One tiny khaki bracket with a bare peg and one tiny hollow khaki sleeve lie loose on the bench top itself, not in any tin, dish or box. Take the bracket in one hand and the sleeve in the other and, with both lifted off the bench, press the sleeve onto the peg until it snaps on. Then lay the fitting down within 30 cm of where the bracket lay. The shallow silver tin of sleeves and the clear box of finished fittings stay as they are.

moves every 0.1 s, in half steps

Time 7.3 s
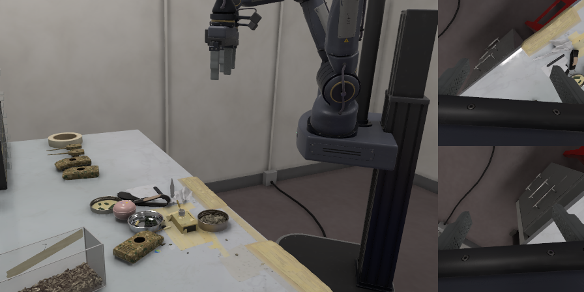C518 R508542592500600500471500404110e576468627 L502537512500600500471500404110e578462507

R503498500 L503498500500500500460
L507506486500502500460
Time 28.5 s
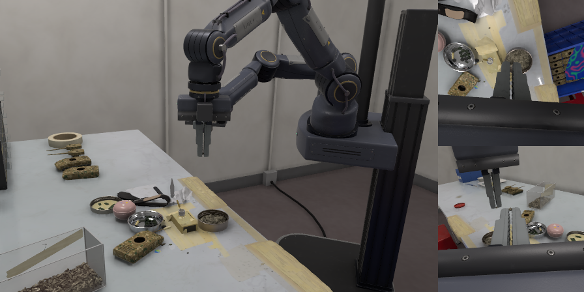C518 R488563480483500401401500517003e541537598 L492571452500600500600500505003e537481506

L463440587500532500500
L471450588500528500500
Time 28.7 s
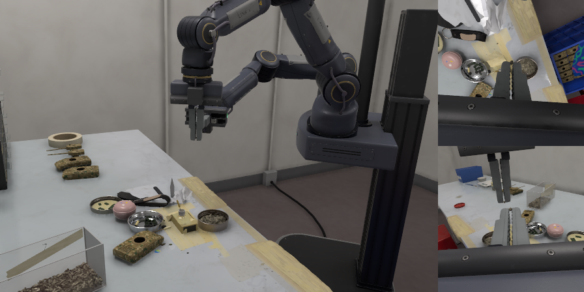C518 R488563480483500401401500517003e541537598 L487565462500600499600500493003e540477511

L486466581502524499500
L497482562503516500500
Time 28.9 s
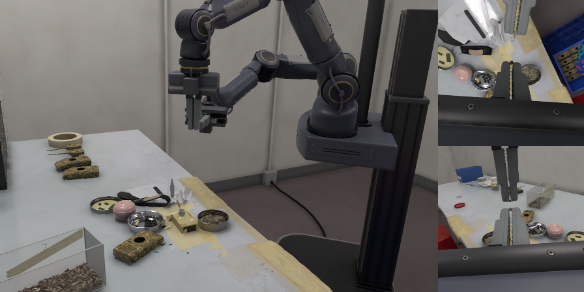C518 R488563480483500401401500517003e541537598 L486562470500600500599500485003e543474514

L503494542
L505498522500502500500
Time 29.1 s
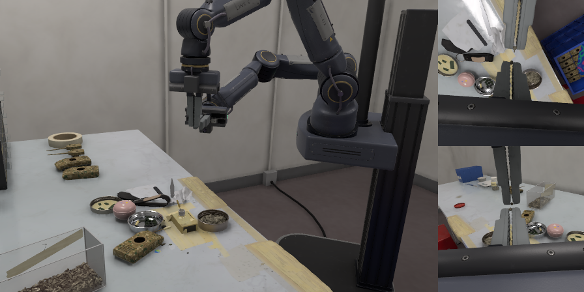C518 R488563479483500401401500517003e541537598 L486562473500600500599500484003e545472515

hold
hold
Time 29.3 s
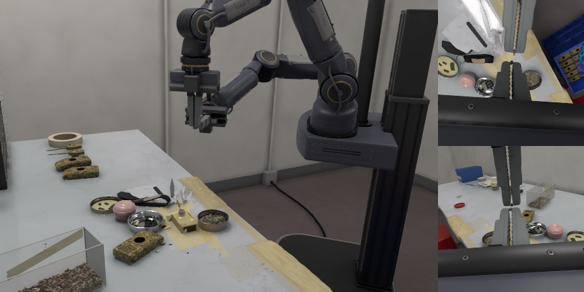C518 R488563480483500401401500517003e541537598 L487562474500600500599500483003e545472516

hold
hold
L505496506
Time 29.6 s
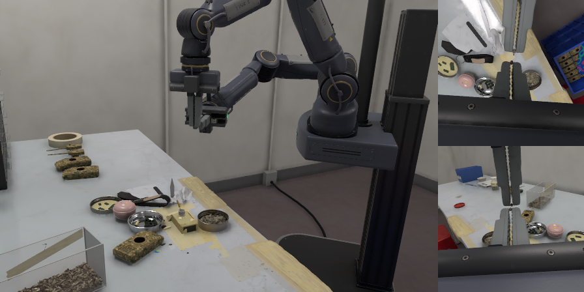C518 R488563480483500401401500517003e541537598 L487562474500600500599500483003e545472516

L507496512
L506496511
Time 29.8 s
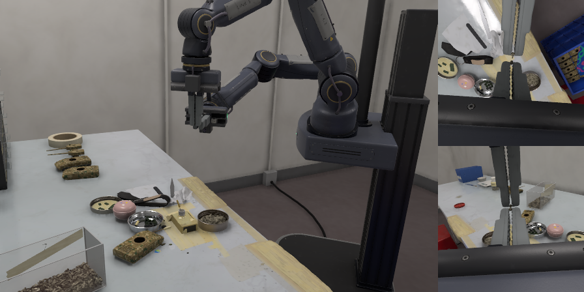C518 R488563480483500401401500517003e541537598 L487562475500600500599500483003e546471516

L504498507
L504498505
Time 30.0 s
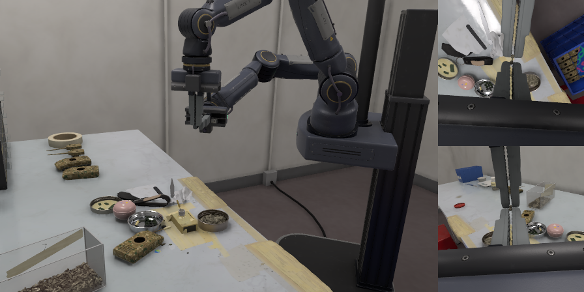C518 R488563480483500401401500517003e541537598 L487562476501600500599500483003e546471516

L504498505
hold
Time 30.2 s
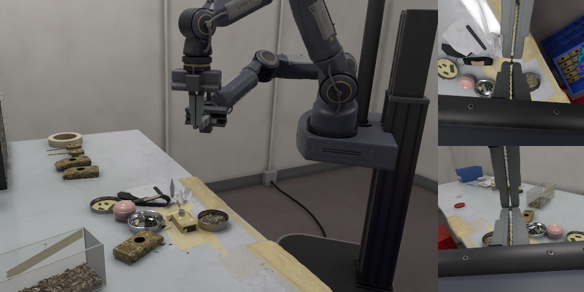C518 R488563480483500401401500517003e541537598 L487562476500600500599500483003e547471516

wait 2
L503498503
L504498507
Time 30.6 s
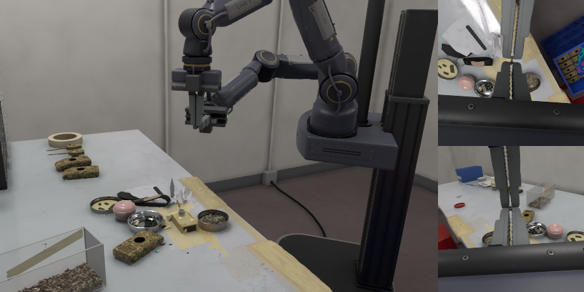C518 R488563479483500401401500517003e541537598 L487562476500600500599500483003e547471517

L505496509
L504498507
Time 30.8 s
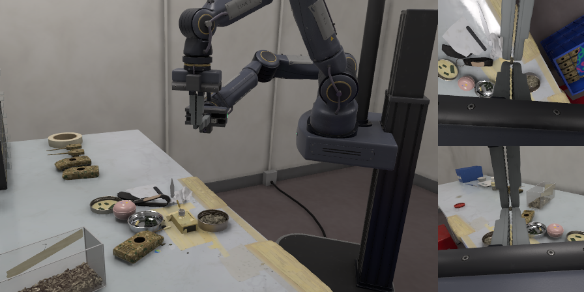C518 R488563480483500401401500517003e541537598 L487562477500600500599500483003e547470517

L504498507
hold
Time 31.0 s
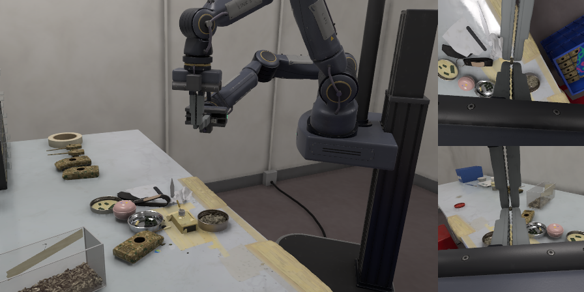C518 R488563480483500401401500517003e541537599 L487562477500600500599500483003e547470517

L504498505
L503498500
